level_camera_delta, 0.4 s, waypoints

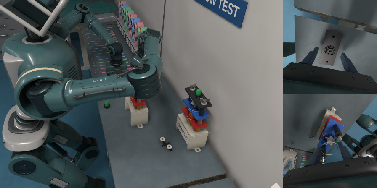R -5 561 919, -26 95 18, -57 0 -82, 55. L -120 751 1166, -1 100 5, 97 0 24, 74. Base. Camera 790, 2 58 81, 100 -3 0

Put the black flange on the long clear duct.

R500500500500500500495 L500524499 B500500500
